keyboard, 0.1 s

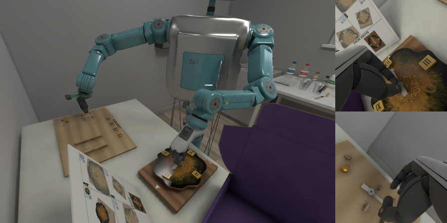R -427 449 736, 0 100 0, -66 0 75, 8, tips 18 30 106, 18 64 108, 6 43 74. L 66 415 391, 10 99 10, 70 -14 70, 0, tips 15 -38 125, 16 -56 126, 6 -43 74. Base. Camera 1288, 2 50 87, 100 -5 0

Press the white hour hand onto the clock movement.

L> f3
